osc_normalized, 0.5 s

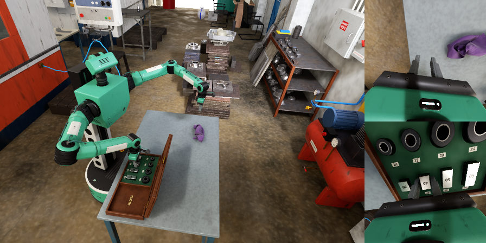R 449 -256 812, 0 0 -100, 25 -97 0, 29. L 663 407 902, 0 0 -100, 11 -99 0, 29. Base. Camera 1045 -1007 1899, -28 74 -62, 92 38 4

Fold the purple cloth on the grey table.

[0.028, 0.132, 0.401, 0.002, 0.000, -0.157, 0.48, 0.014, -0.494, -0.119, 0.062, -0.324, 0.148, 0.42, 0.000, 0.000, 0.000]
